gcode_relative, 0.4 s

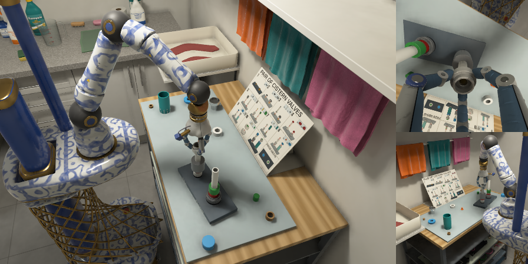R 427 -193 1038, 0 -1 -100, 11 99 -1, 34, tips 0 -24 145, 23 14 146, -21 13 145. Base. Camera 195 -873 1815, 23 68 -70, 95 -32 0

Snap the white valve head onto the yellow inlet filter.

G91 G1 X0.0 Y-0.3 Z-11.2 A0.0 B0.0 C0.0 S19.0
M100 (index) 0.5 -0.5 2.1
M100 (middle) -0.1 -2.6 -0.5
